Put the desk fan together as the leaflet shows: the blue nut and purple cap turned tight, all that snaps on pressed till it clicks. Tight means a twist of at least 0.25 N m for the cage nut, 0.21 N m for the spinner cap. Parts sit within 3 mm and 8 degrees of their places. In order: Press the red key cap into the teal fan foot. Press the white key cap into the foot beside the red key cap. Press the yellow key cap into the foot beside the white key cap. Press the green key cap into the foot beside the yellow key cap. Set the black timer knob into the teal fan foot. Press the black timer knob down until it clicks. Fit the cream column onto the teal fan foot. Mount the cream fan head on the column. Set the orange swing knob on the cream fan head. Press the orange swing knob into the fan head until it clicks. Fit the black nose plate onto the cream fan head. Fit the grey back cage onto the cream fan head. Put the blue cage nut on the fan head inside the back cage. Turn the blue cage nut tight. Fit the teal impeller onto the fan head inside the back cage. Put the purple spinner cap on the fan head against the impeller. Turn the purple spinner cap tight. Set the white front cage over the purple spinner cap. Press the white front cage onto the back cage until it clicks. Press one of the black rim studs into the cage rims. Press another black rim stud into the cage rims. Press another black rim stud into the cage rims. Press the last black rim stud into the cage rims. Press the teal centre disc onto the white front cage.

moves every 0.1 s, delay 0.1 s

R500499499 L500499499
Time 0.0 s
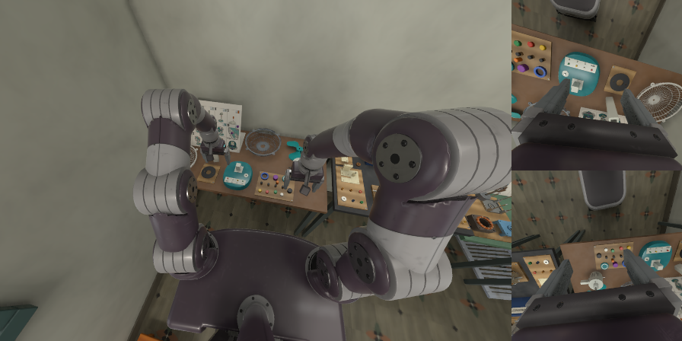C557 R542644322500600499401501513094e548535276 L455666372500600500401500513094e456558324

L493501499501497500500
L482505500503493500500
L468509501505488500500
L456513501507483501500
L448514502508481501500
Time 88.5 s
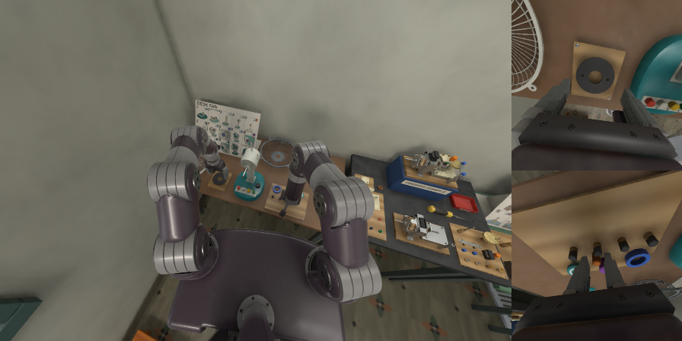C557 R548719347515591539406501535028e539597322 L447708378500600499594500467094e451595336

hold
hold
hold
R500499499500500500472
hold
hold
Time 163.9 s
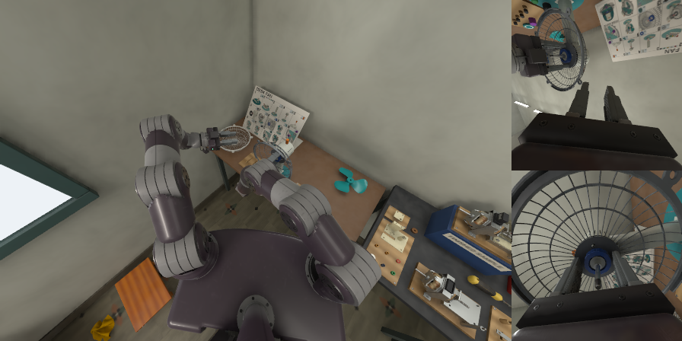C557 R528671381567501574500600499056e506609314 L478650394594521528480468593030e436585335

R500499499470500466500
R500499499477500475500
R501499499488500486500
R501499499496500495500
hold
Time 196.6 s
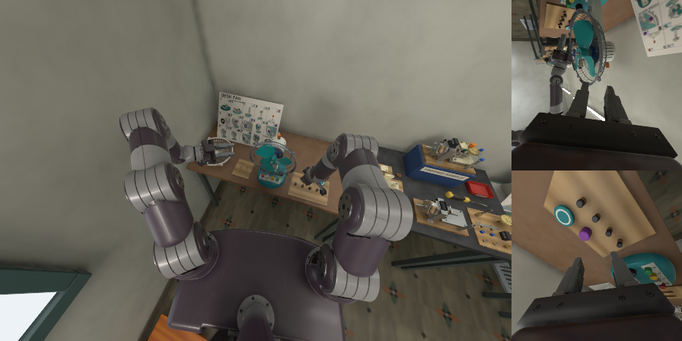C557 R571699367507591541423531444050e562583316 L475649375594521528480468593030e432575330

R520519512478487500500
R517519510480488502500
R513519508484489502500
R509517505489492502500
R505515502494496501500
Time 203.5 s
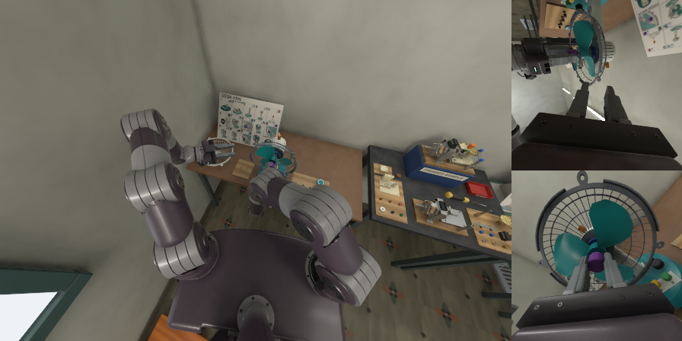C557 R520672369531500595567571478029e510605303 L476650375594521527480468593030e432576330

R501499500
hold
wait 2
R502499501
R502499503
R502499502
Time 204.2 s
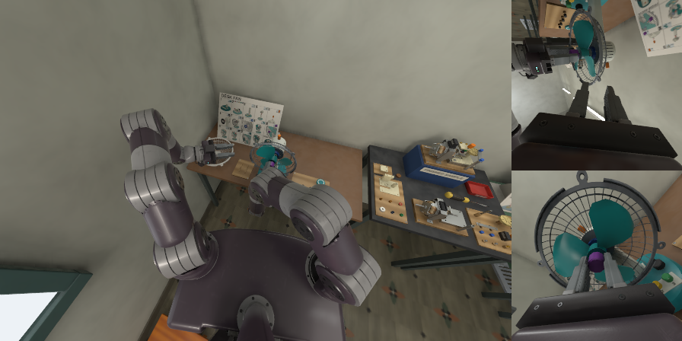C557 R520672370531500595567571478029e511605304 L476649375594521527480468593030e432576330

hold
hold
R501499500504499512500
R501499500508499525500
R501499500513499538500
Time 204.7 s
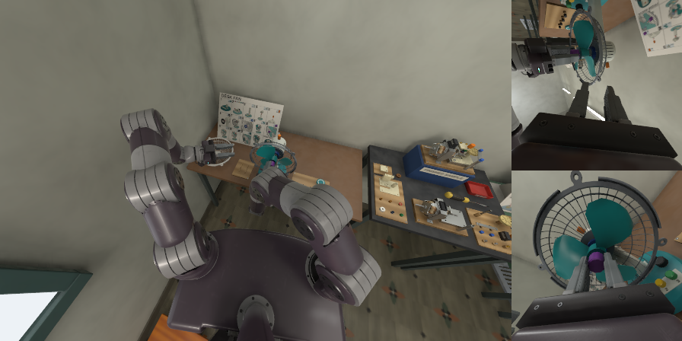C557 R521672371530500595559578481029e511605304 L476649375594521527480468593030e432576330

R501499500516500546500
R501499501517499551500
R501499501518499552500
R501499500518499553500
R501499500518500553500
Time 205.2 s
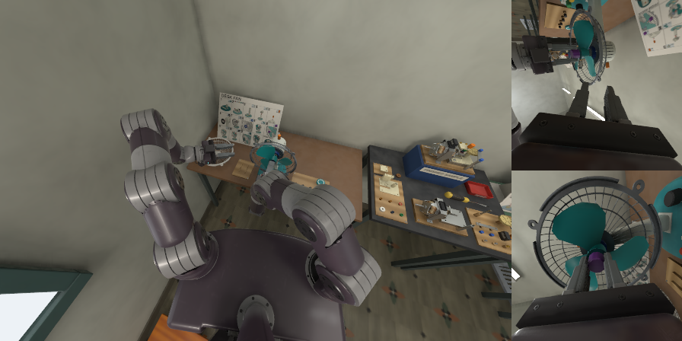C557 R521672371531499595480598507029e513606302 L476649375594521527480468593030e432576330

R501499500518500552500e506506493 Le500500501
R502499500518500552500
R502499500518500552500
R502499500518500552500
R502499500518500552500
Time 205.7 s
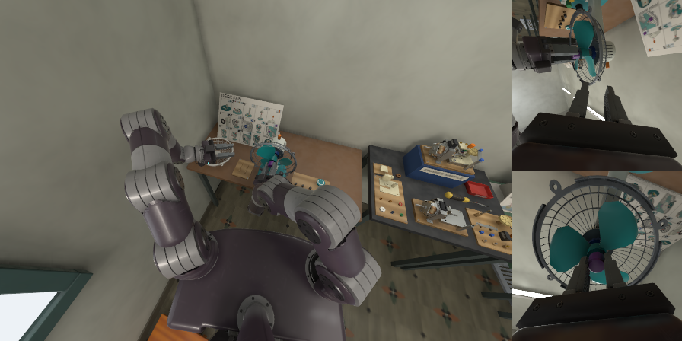C557 R521672371532499595412536531029e515608299 L476649375594521527480468593030e432576330

R501499500518500552500
R501499500518500552500
R501499500518500553500
R501499500518500553500
R501499500518500552500e500500501
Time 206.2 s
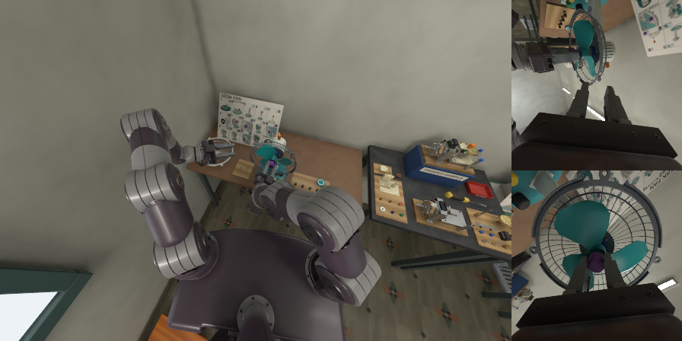C557 R520672371534500594424441527029e517609296 L476649375594521527480468593030e432576330

R501499500518500552500
R501499501518500552500
R501499500518500552500e500499502 Le501503496
R502499500518500551500e497496507
R502499501518500551500
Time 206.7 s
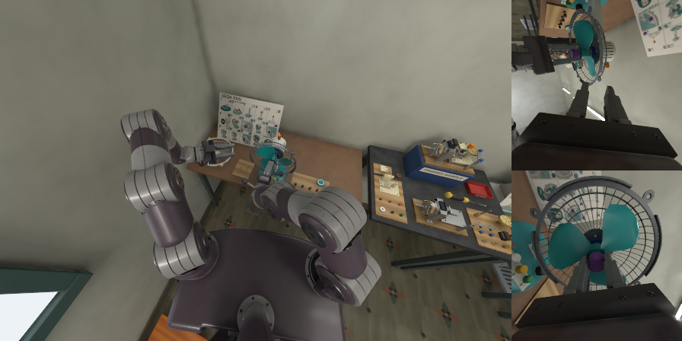C557 R520671371533502594505400500029e518608295 L476649375594521527480468593030e432575330

R501499501518500552500e501500500
R501499500518500552500
R502499501518500551500e499499503 Le500500499
R502498500515500543500
R502498500511500532500
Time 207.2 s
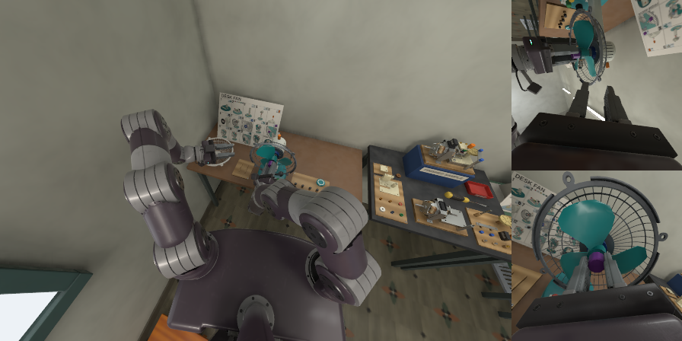C557 R520672371532502595581447474029e518607296 L476649375594521527480468593030e432576330

R501499500507500518500
R501499500
hold
hold
R501499500500501500510
hold
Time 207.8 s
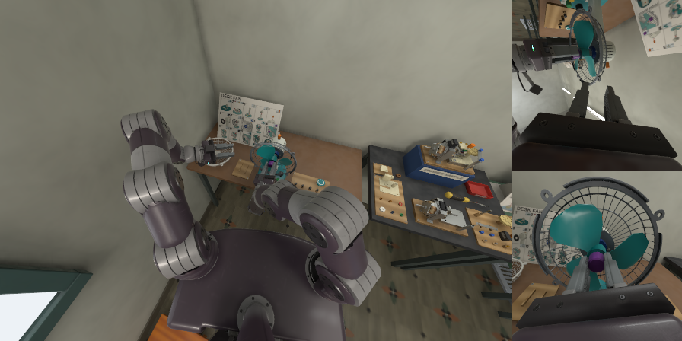C557 R520672371531502595590468471029e518608295 L476649375594521527480468593030e432576329

hold
R502499499
R501499499498500493500
R501499499494500482500
R501499499490500468500
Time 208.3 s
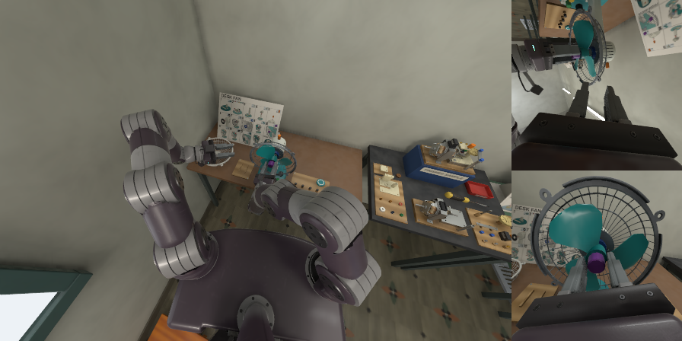C557 R521672372532502595589465471039e518607296 L476649375594521527480468593030e432576329

R501499499486500456500
R501499499483500449500
R500499499482500447500
R500500498482500447500
R501500498482501446500
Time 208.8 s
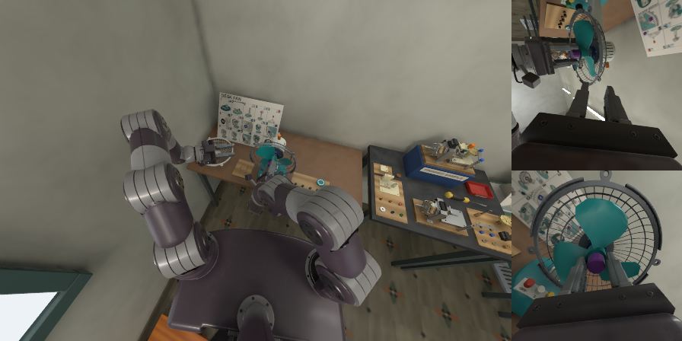C557 R520672372533501594537408488039e515606298 L476649375594521527480468593030e432576329

R501499499482501446500
R501499499482500447500
R501499499482500447500
R501499499482500446500
R501499499482501446500
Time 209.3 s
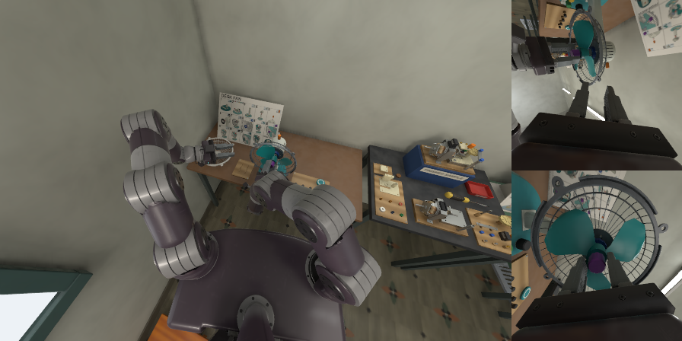C557 R521672372534500594445419520039e512606302 L476649375594521527480468593030e432576329

R501500498482501447500
R501499498482500447500
R501499499482500446500
R501499499483500446500
R501500499483500447500
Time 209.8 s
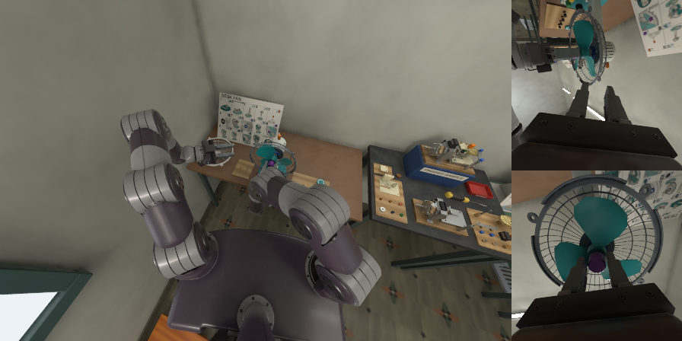C557 R521672371533499594406508533039e510606305 L476649375594521527480468593030e432576329

R501499499482501447500
R501499499482501446500
R501498499482500446500
R501499499482500447500
R501499499483500447500
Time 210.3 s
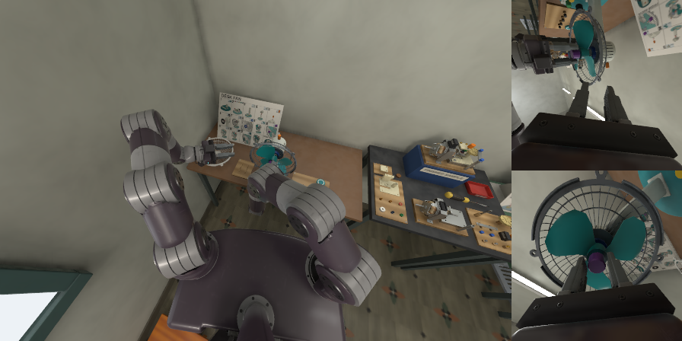C557 R521672371531499595458589515039e509605307 L476649375594521527480468593030e432576329

R501499499483500446500
R501499499483501446500
R501499499483501446500
R500499499484501452500
R501499499487500461500
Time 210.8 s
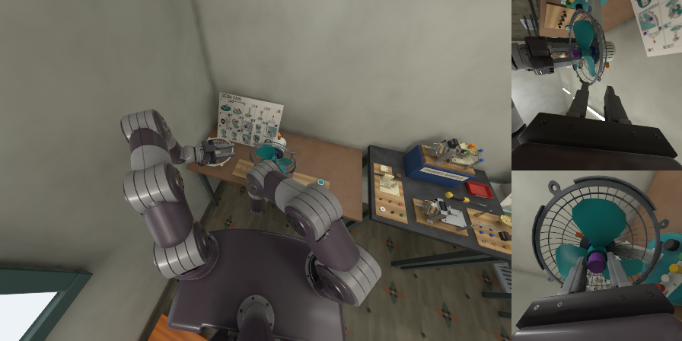C557 R521672371530500595550585484039e507604309 L476649375594521527480468593030e432576329

R501499499491500474500
R501499499
hold
hold
hold
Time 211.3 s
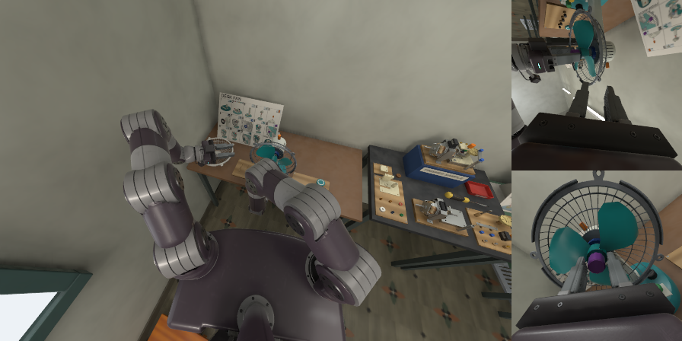C557 R521672371531501595579556474039e507603310 L476649375594521527480468593030e432576329

R501499499500500500461
hold
hold
hold
R501499499503500506500
R501499499506500517500
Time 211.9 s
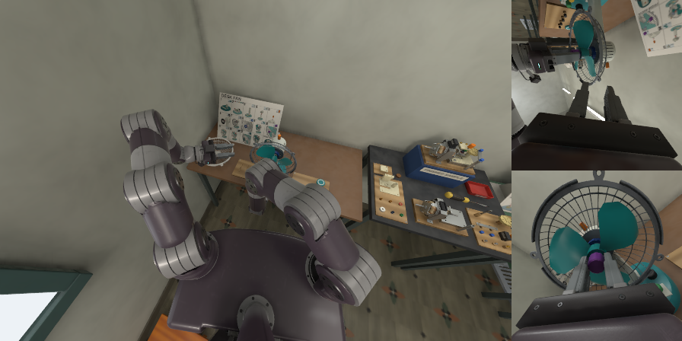C557 R521672371531501595579556474029e507603310 L476649375594521527480468593030e432576329

R501499499511500531500
R501499499515500543500
R501499499517499550500
R501499499518499553500
R501499499518500553500
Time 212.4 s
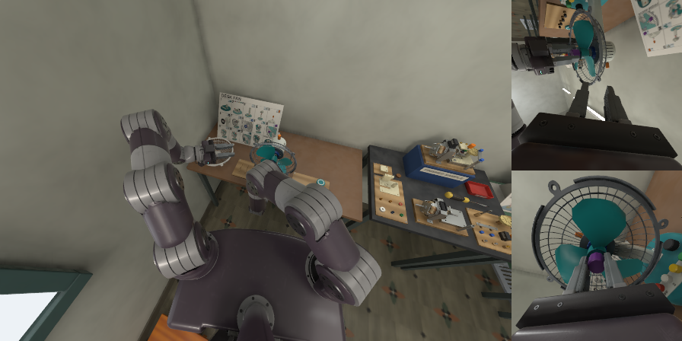C557 R521672371530500595533594490029e508604309 L476649375594521527480468593030e432576329

R501499499518500553500
R501499499518500553500
R501499499518499553500
R501499499518500553500
R501499499518500553500
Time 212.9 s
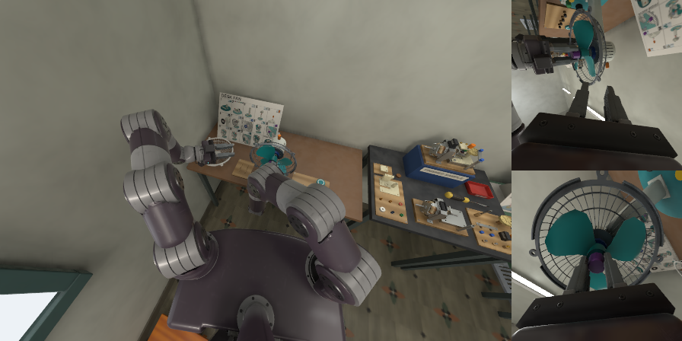C557 R521672371531499595442579520029e509605307 L476649375594521527480468593030e432576329

R501499499518500552500
R501499499518500552500
R501499499518500553500
R501499499519500553500
R501499499518500553500
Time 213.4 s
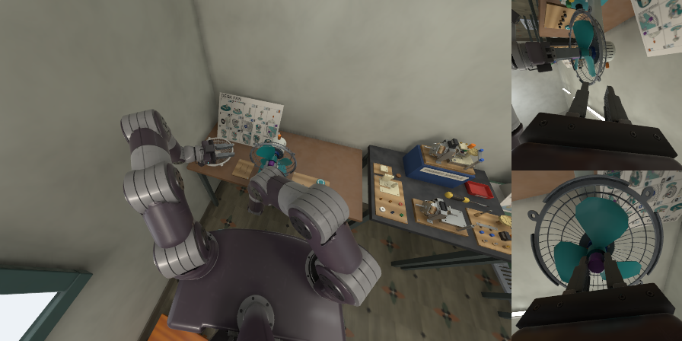C557 R521672372533499594406491533029e510606305 L476649375594521527480468593030e432576329

R501499499518500553500
R501499499518500553500
R501499499518500553500
R501499499518500553500
R501499499518500552500
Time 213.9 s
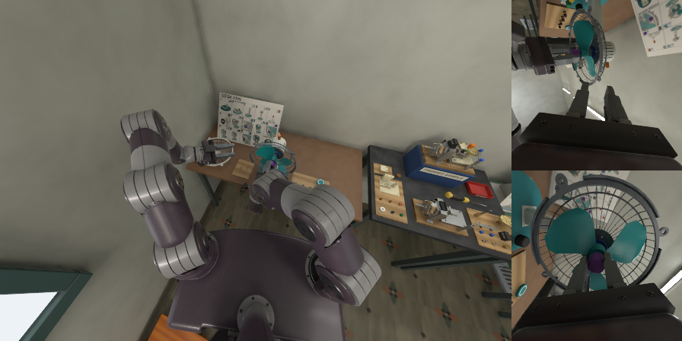C557 R521672372534501594458411516029e512606302 L476649375594521527480468593030e432576329

R501499499518500552500
R501499499518500553500
R501499499518500553500
R501499499518500553500
R501499499516500548500
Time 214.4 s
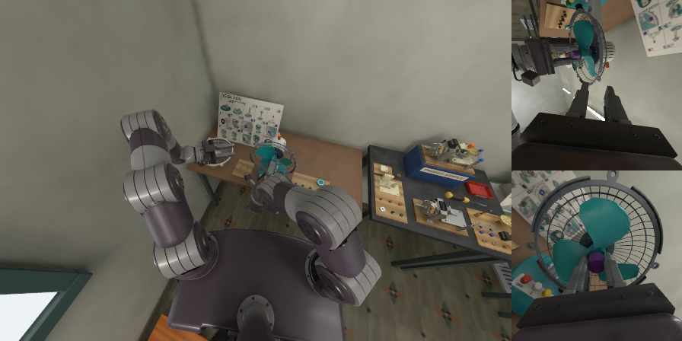C557 R521672372533502594549414485029e515606299 L476649375594521527480468593030e432576329

R501498499514500539500e507503494
R501498499509500525500
R501498499504500512500
hold
R501499499501500500500
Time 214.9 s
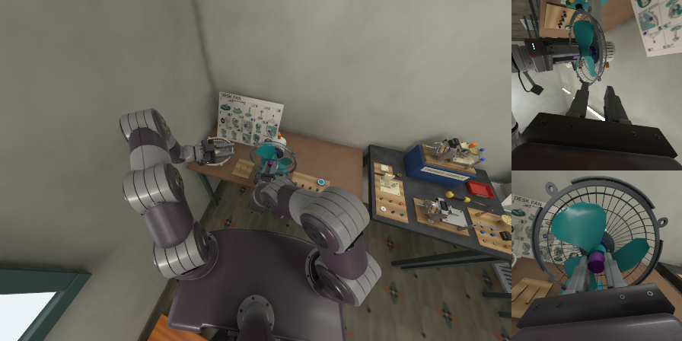C557 R521671372532503595587460472029e517606296 L476648375594521527480468593030e432575329

hold
hold
R501499499501500500510
hold
hold
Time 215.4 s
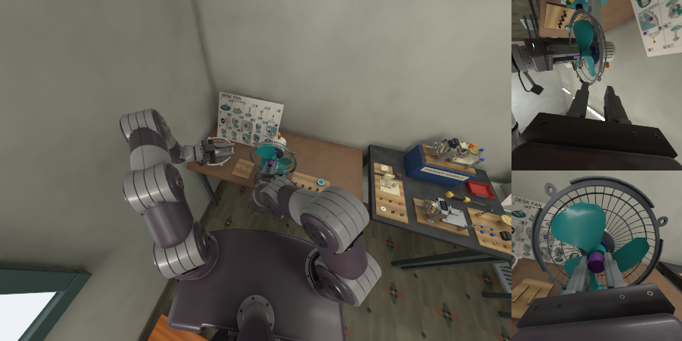C557 R521671372532502595587460472037e517606296 L476648375594521527480468593030e432575329

hold
R501499499499500498500
R501499499496500488500
R501499499492500476500
R501499499488500463500
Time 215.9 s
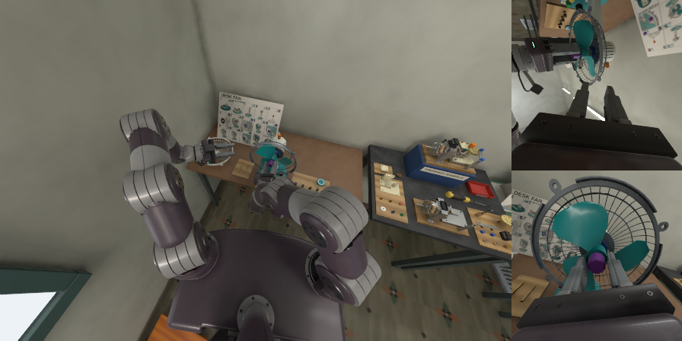C557 R521671372532502595582449473039e517606297 L476649375594521527480468593030e432575329

R501499499484500453500
R501499499483501448500
R500499499483501447500
R500499499482500447500
R501499498482500447500
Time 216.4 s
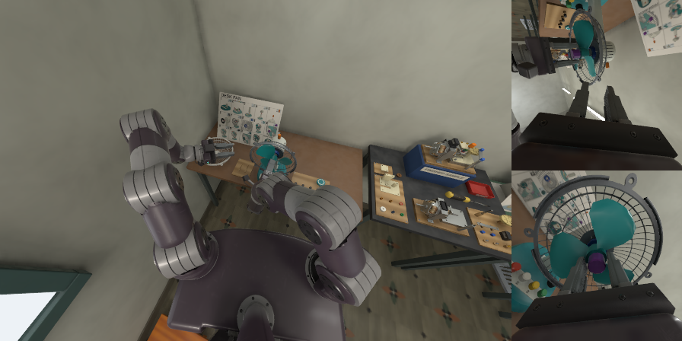C557 R521671372534501594512401497039e514606300 L476649375594521527480468593030e432575329

R501500498482500447500
R501500499483500448500
R501499499483500448500
R501499499483501447500
R501499499482501447500
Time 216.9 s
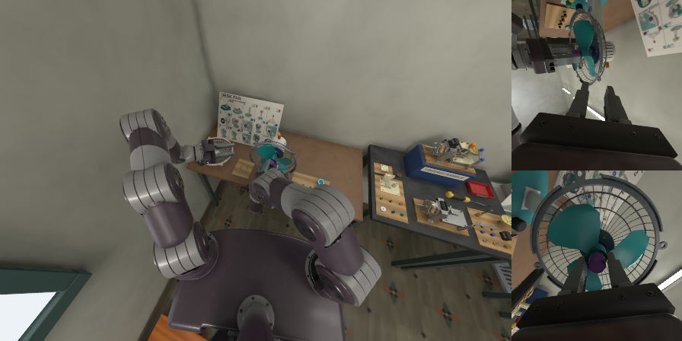C557 R521671372533499594427437525039e512605303 L476649375594521527480468593030e432575329

R501499499482500447500
R501499499482500448500
R501499499483500448500
R501499499483501447500
R501499499483501447500
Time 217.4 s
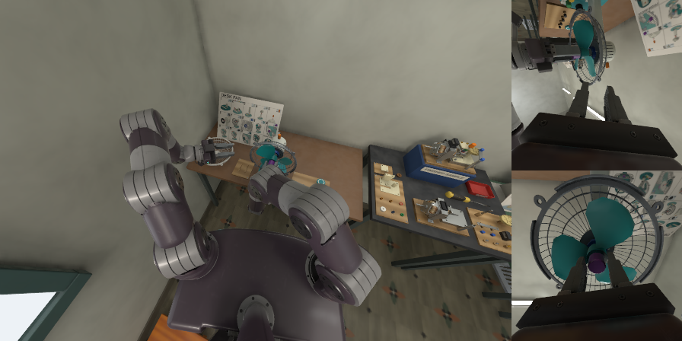C557 R521671372532499595410532531039e510605306 L476649375594521527480468593030e432575329

R501499499483500447500
R501499499482500447500
R501499499482501447500
R501499499483501447500
R501499499483500448500
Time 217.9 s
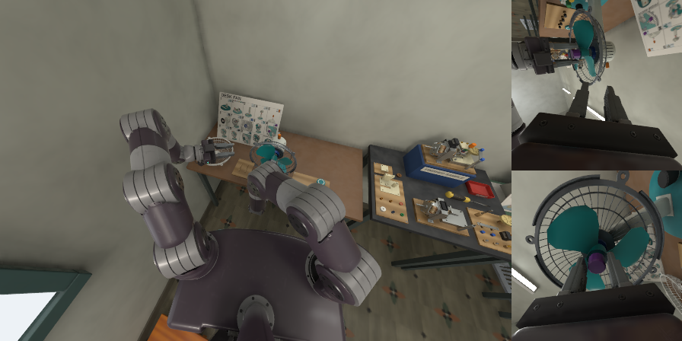C557 R521671372531499595478597508039e509604308 L476649375594521527480468593030e432575329

R501499499483500448500
R501499498483501447500
R500499499483501448500
R500499499486500457500
R501499499489500468500
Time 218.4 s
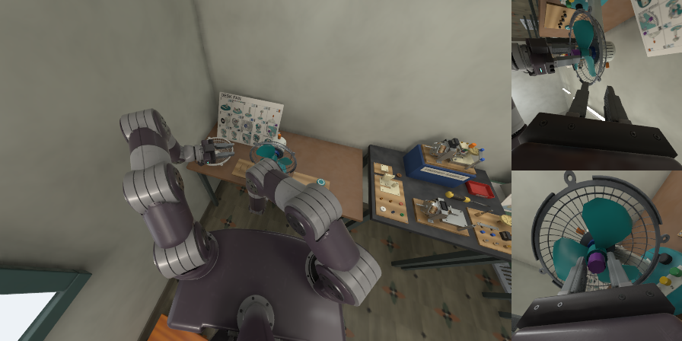C557 R521671372531501595565573479039e507603310 L476649375594521527480468593030e432575329

R501499499494500482500
hold
R501499499500500499500
hold
hold
R501499499500500500461
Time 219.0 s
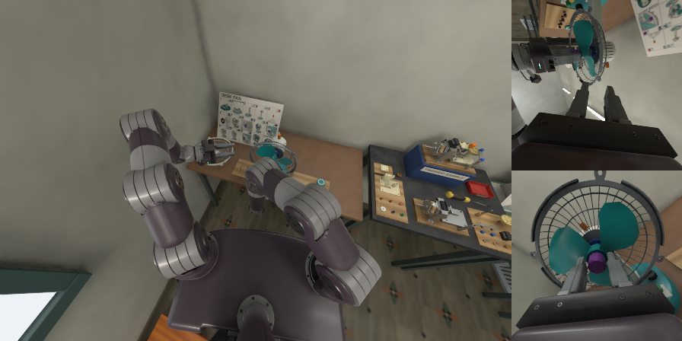C557 R521671372530501595579555474039e507602310 L476649375594521527480468593030e432575329

hold
hold
hold
R501499498501500503500
R501499498504500512500
R501499499508500524500
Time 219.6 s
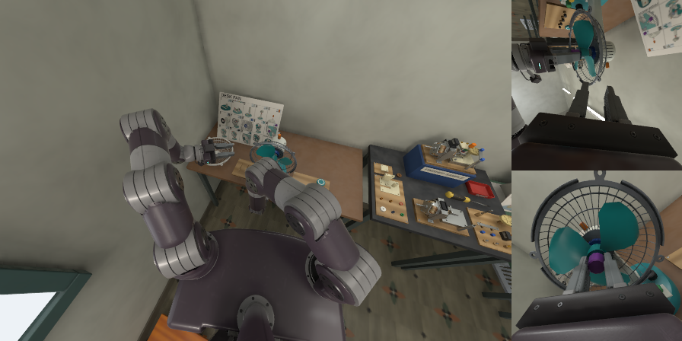C557 R521671372530501595579556474029e507602310 L476649375594521527480468593030e432575329

R501499499513500538500
R501499498516500548500
R501499499517500552500
R501499499518500552500
R501499499518500553500
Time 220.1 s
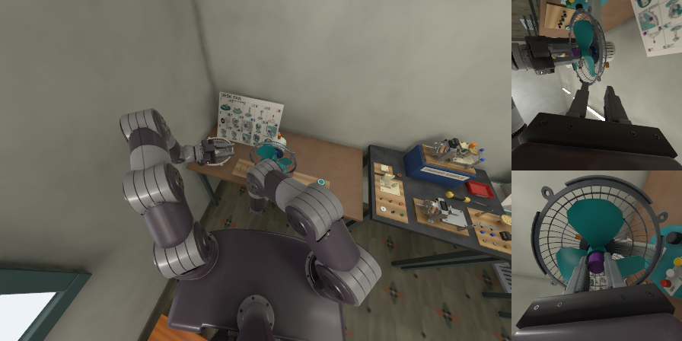C557 R521671372531500595524597493029e508603309 L476649374594521527480468593030e432575329

R501499499518499553500
R501499499518499553500
R501499499518499553500
R500499499518500553500
R500499499518500553500
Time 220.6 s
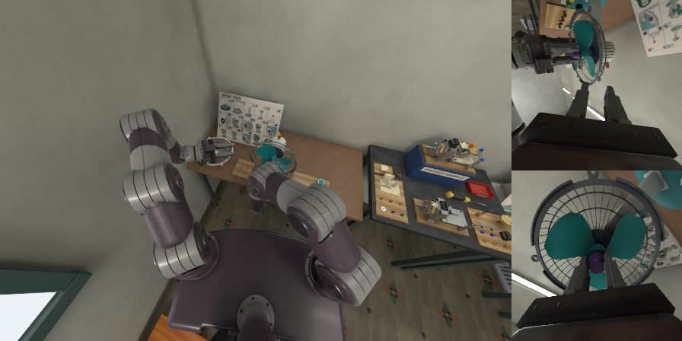C557 R521671372532499595435573523029e509604307 L476649375594521527480468593030e432575329

R501499499518499553500
R501499499518499553500
R501499499518499553500
R500499499518500553500
R500499499518500553500
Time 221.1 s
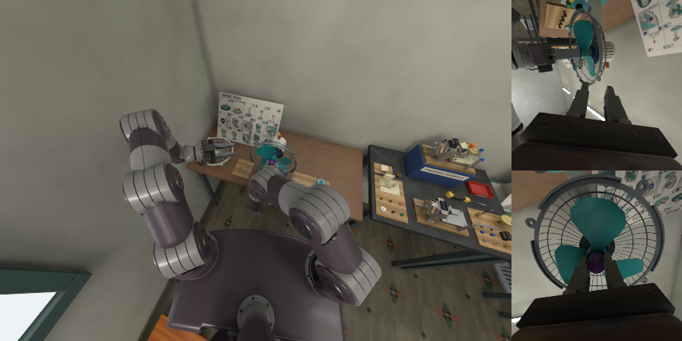C557 R521671372533499594407481532029e510605305 L476649375594521527480468593030e432575329

R501499499518499553500
R501499499519499553500
R501499499519500552500
R501498499518500553500e507502492 Le500501501
R501498499518500553500
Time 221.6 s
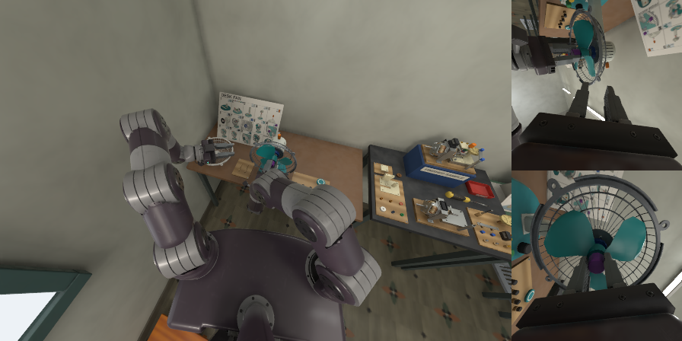C557 R521671372534501594466407513029e512605302 L476648375594521527480468593030e432575329

R501498499519500553500
R501499499519500552500
R501498499518500553500
R501498499518500551500
R501498499515500543500
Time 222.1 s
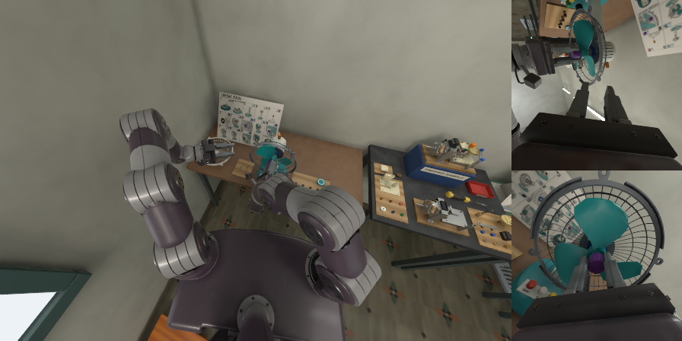C557 R521671372532503595557420483029e516605298 L476648375594521527480468593030e432575329

R501499499512500533500
R501498499507501519500
hold
hold
hold
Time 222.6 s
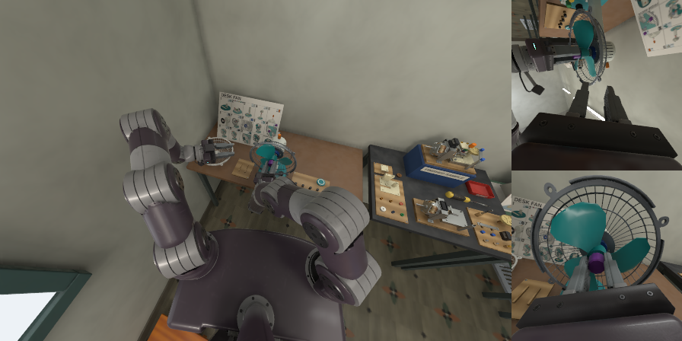C557 R521671372532503595587460472029e517606296 L476648375594521527480468593030e432575329

hold
hold
R502498498
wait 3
R502498498501500500510
hold
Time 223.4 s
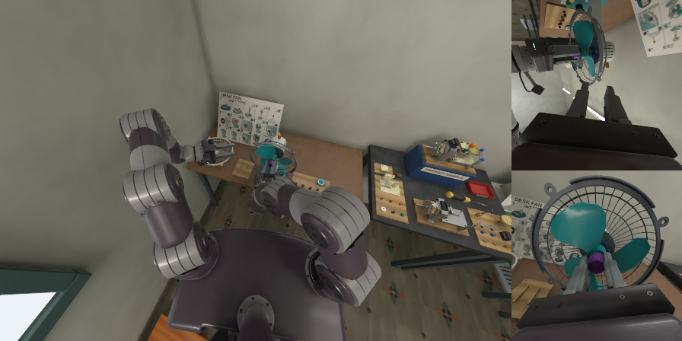C557 R521671372531503595587460472029e518606296 L476648374594521527480468593030e432575329

hold
hold
R500500499498501493500
R501500499494501482500
R501499499490500469500
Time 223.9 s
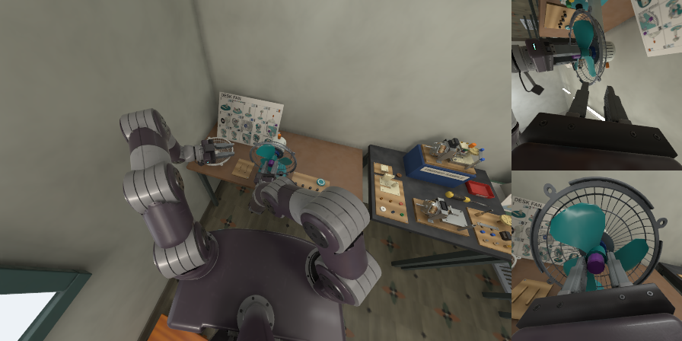C557 R521671372532502595586457472039e517606297 L476648375594521527480468593030e432575329

R501498499486500458500
R501499499483500450500
R501500499482500447500
R500500499483500447500
R501500499483500447500
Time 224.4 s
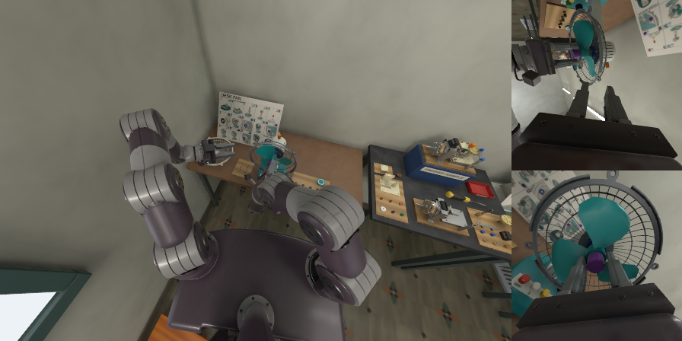C557 R521671372533502594530405491039e515605299 L476648375594521527480468593030e432575329

R501499499482501447500
R501499499482501447500
R500499499483500448500
R501499499483500448500
R501499499482500447500
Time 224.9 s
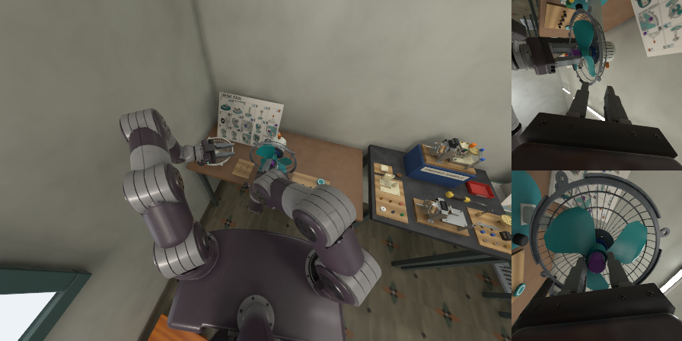C557 R521671372534500594441422521039e512605303 L476648375594521527480468593030e432575329

R501499498482501447500
R501499498483501447500
R501499499483500447500
R501499499482500447500
R502499499482501448500
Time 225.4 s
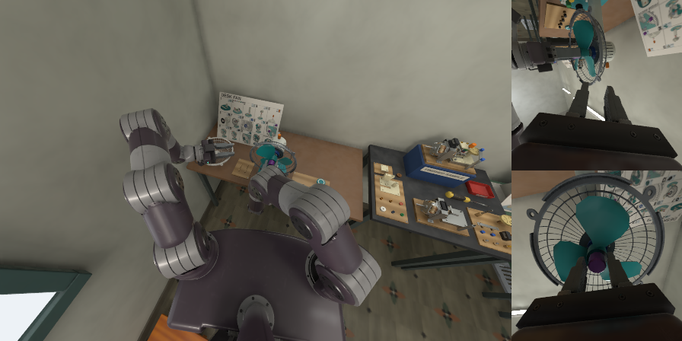C557 R521671372532498595406512532039e510605306 L476648375594521527480468593030e432575329

R501499499483501448500
R501499499483500447500
R501499499483500447500
R501499499483501447500
R501499499483501447500
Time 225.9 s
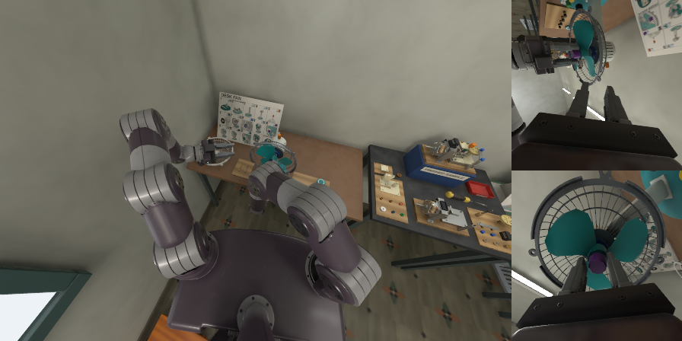C557 R521671372531498595460590514039e509604308 L476648375594521527480468593030e432575329

R500499499482501447500
R500499499482501447500
R500499499483500448500
R501499499485500453500
R501499499487500461500
